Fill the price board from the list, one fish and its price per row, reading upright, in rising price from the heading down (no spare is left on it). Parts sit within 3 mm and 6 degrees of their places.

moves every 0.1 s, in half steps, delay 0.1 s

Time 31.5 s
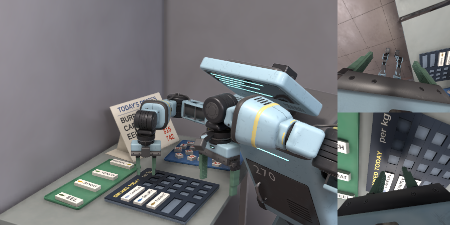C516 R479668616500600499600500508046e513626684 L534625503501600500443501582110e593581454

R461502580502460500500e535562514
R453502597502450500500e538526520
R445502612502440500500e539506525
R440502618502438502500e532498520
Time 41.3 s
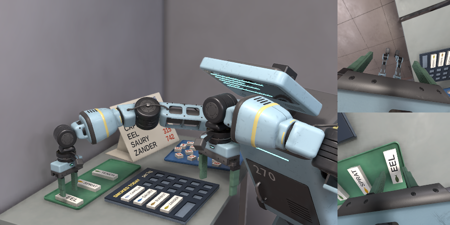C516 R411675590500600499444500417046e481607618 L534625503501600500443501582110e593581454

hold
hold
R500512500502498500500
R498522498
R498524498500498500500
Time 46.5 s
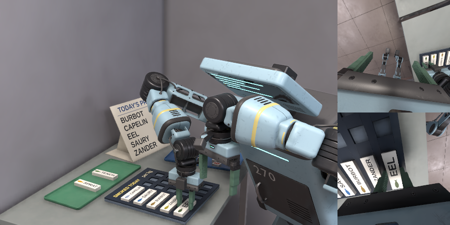C516 R516678569500600501588500452033e488586630 L534625503501600500443501582110e593581454

hold
R500502500498500500510
R500502500498500500507
hold
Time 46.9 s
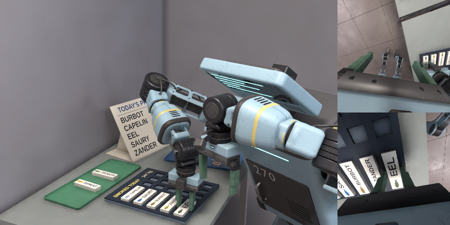C516 R516678569500600500587500452043e488586630 L534625503501600500443501582110e593581454

hold
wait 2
R500488500
R500474500
R500458500
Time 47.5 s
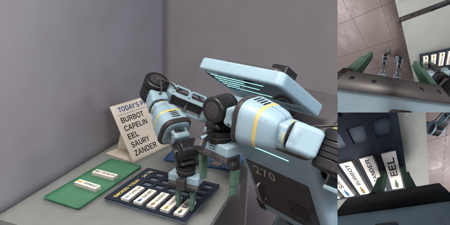C516 R516677569500600500588500452040e488585631 L534625503501600500443501582110e593581454

R500446500
R500450500502500500500
R500462500
R500476498
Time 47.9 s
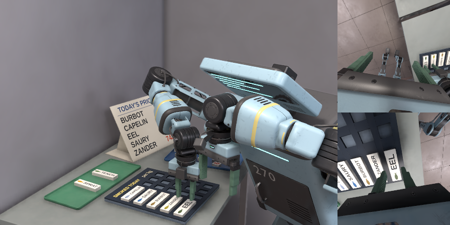C516 R516666569500600500588500452040e491580635 L534625503501600500443501582110e593581454

R500486500
hold
hold
hold
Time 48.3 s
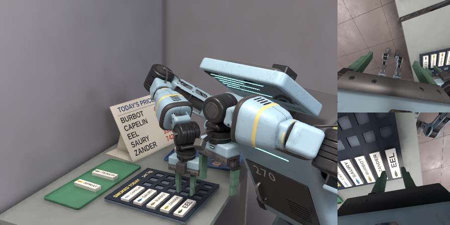C516 R516664569500600501587500452040e492579635 L534625503501600500443501582110e593581454

B498502498
B493506493
B486513486
B479520479
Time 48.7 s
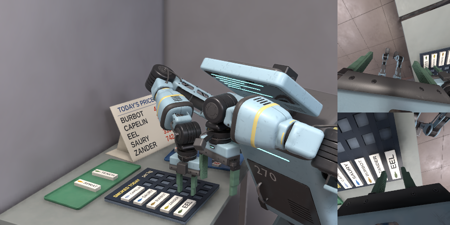C516 R519664571500600501586500450040e497579637 L536625504501600500444501583110e594581454

B473526473
B469531468
B467534465
B465535463
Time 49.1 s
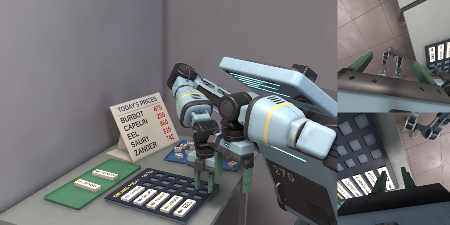C516 R538664576500600500581500442040e521579645 L548625508501600500452501588110e600581453

B465534463
B467533466
B471529470
B475524474
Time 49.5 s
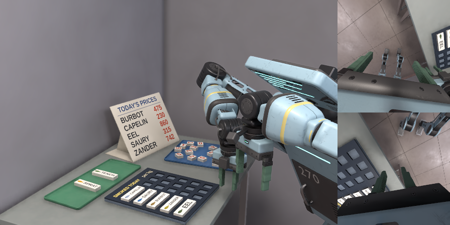C516 R559664580500600500575500434040e549579650 L562625511500600499462501592110e608581451

B481518480
B488512487
B495505494
hold
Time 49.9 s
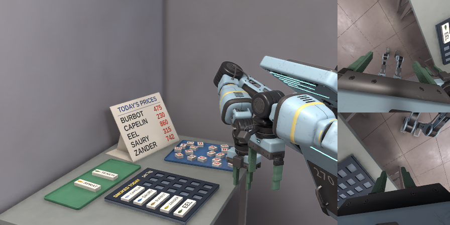C516 R567664581500600501572500430040e561579651 L567625512500600500466501594110e610581450

hold
hold
hold
hold
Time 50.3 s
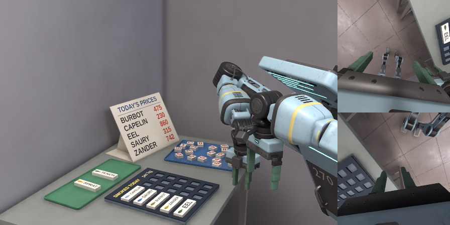C516 R566664581500600501572500430040e560579651 L566625512501600500466501594110e610581450

hold
hold
R500506500
R500512502500502500506
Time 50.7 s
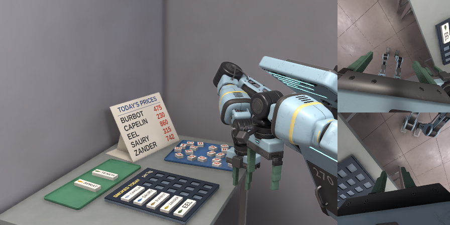C516 R566664581500600501572500430040e560579651 L566625512501600500466501594110e610581450

R492516515500506500500
R482516532500514500500
R469512555500524500500
R459506576500534500500
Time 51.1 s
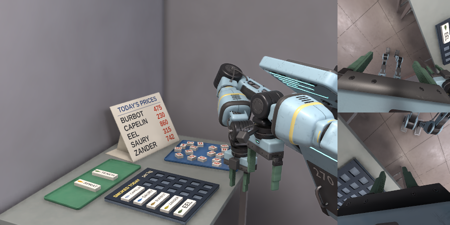C516 R564667586500600501566500425046e561581655 L566625512501600500466501594110e610581450

R455504595500542502500e556554605
R453502607500546502500e570570611
R455500614500548500500e579582602
R458498616502548500500e581592586
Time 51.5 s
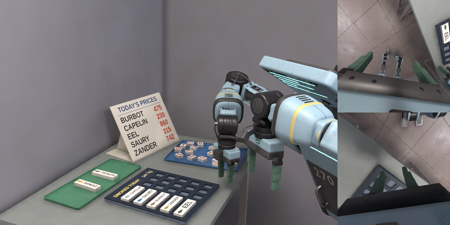C516 R553668610500600499535499406046e577597682 L566625512500600500466501594110e610581450

R460498616502548500500e580608572
R463498614502550502500
R464500617502550500500
R464500617502548500500
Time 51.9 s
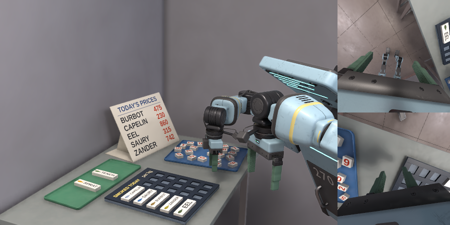C516 R545668635500600499499499400046e594622694 L567625512500600500466501594110e610581450

R464498617502548500500e547574509
R466498617502548500500e536548504
R466502619502548500500e530532503
R464506617502548502500
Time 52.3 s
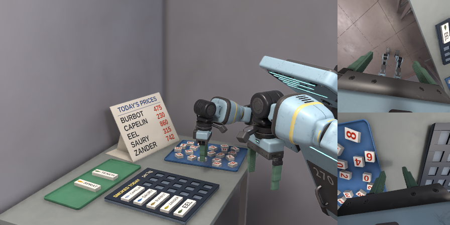C516 R537669660501600499464499407046e602635695 L567625512501600500466501594110e610581450

R463510608502546502500
R467514597502540500500
R471516575504532500500
R477516556504524502500
